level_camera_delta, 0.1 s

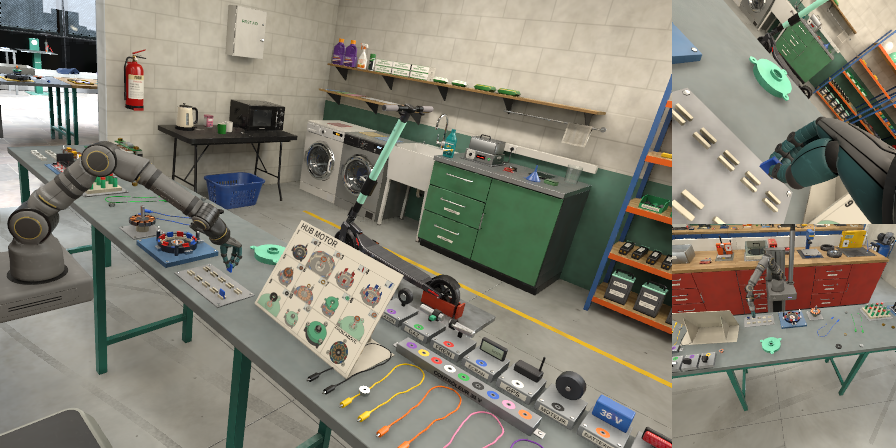R -246 688 1379, 0 100 0, 69 0 72, 0, tips 13 34 104, 20 46 105, 5 46 105. Base. Camera 773, 5 34 94, 99 -15 0

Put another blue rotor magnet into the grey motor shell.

R455471532501507499500t503519491i498490496m499491495
